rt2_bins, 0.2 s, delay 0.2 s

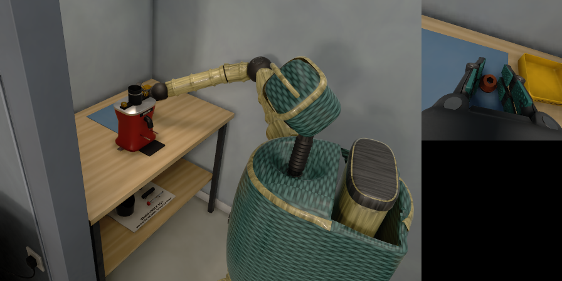R 929 -616 43, 78 -21 -59, -26 -97 0, 37. Base. Camera 58 810 991, 24 -79 -57, -93 -35 10

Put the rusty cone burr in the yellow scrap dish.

0 123 96 143 127 129 111 193 128 128 128
